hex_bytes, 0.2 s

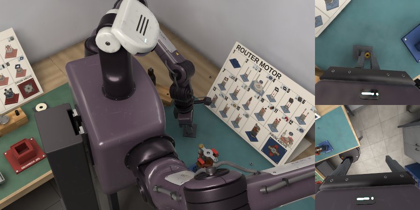R 387 810 320, 0 100 0, 39 0 -92, 110. L 125 1231 955, 21 98 -3, -13 0 -99, 16. Base. Camera 1269, 0 75 66, 100 0 0

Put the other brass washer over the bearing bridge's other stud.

8007FC7FE8008008000008B38EE6A17CE8048DCFF6800800800
